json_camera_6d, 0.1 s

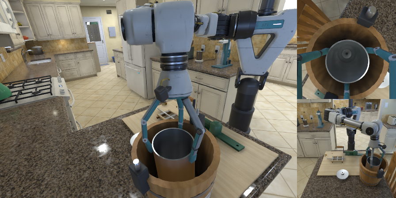R 69 125 383, 6 94 33, -57 -23 79, 103, tips 0 -57 199, 52 31 199, -49 29 199. Base. Camera 497, -6 -90 -43
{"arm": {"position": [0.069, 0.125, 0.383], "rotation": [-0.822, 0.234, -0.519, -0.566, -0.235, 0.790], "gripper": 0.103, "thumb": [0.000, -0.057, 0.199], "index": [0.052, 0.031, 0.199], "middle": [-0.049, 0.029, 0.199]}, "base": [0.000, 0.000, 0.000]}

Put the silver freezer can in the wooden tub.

{"arm": {"position": [0.070, 0.131, 0.386], "rotation": [-0.822, 0.236, -0.519, -0.566, -0.234, 0.790], "gripper": 0.088, "thumb": [0.000, -0.027, 0.195], "index": [0.014, 0.005, 0.193], "middle": [-0.013, 0.007, 0.192]}, "base": [0.000, 0.000, 0.000]}
